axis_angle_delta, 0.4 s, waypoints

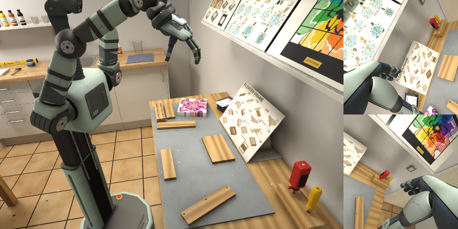R 554 -66 607, 0 0 -100, 100 0 0, 81, tips 13 -10 103, 18 89 104, 3 90 105, -11 90 102. L 430 364 574, 0 0 -100, -100 0 0, 81, tips 13 10 103, 18 -89 104, 3 -89 105, -11 -90 102. Base. Camera 732 -712 816, -28 80 -53, 95 29 -7

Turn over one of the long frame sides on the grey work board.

right position: 0.0 0.0 0.0
left position: 0.0 0.0 0.0; rotation: 0.42 -0.90 0.12 0.1
base: 1.5 1.1 -4.5
